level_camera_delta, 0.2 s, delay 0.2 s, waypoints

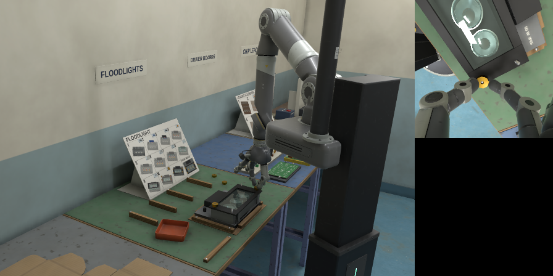R 244 719 1631, 0 100 0, -46 0 89, 16, tips 0 -21 175, 30 125 157, 0 18 178, -30 125 157. Base. Camera 830, 1 31 95, 100 -4 0

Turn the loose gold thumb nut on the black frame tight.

R499500499500392500488t500506500i500500500m500492500r500500500 B500500500
